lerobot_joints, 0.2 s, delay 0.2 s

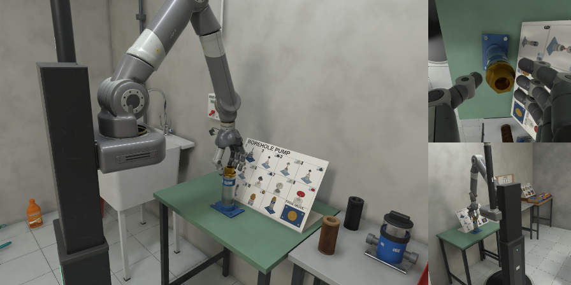R joints -8 31 -3 128 6 17 -18, 495 46 202, 10 3 -99, 98 17 10, 57, tips 0 -41 176, 30 38 178, 0 39 178, -30 38 178. Torso joints 937. Base. Camera -174 -838 659, 53 79 -30, 84 -55 4
{"j1.pos": -8.4, "j2.pos": 31.5, "j3.pos": -3.2, "j4.pos": 128.2, "j5.pos": 5.9, "j6.pos": 17.1, "j7.pos": -18.4, "grip.pos": 37, "thumb_x.pos": 0.0, "thumb_y.pos": -41.4, "thumb_z.pos": 175.8, "index_x.pos": 30.3, "index_y.pos": 38.1, "index_z.pos": 177.8, "middle_x.pos": 0.0, "middle_y.pos": 38.8, "middle_z.pos": 177.9, "ring_x.pos": -30.3, "ring_y.pos": 38.3, "ring_z.pos": 178.0, "t1.pos": 937.3, "forward.pos": 0.0, "left.pos": 0.0, "turn_left.pos": 0.0}

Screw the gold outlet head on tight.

{"j1.pos": 11.9, "j2.pos": 34.0, "j3.pos": 15.3, "j4.pos": 124.7, "j5.pos": -14.0, "j6.pos": 23.7, "j7.pos": -60.1, "grip.pos": 37, "thumb_x.pos": 0.0, "thumb_y.pos": -41.7, "thumb_z.pos": 175.8, "index_x.pos": 30.3, "index_y.pos": 38.3, "index_z.pos": 177.8, "middle_x.pos": 0.0, "middle_y.pos": 39.0, "middle_z.pos": 177.8, "ring_x.pos": -30.3, "ring_y.pos": 37.9, "ring_z.pos": 178.4, "t1.pos": 937.3, "forward.pos": 0.0, "left.pos": 0.0, "turn_left.pos": 0.0}
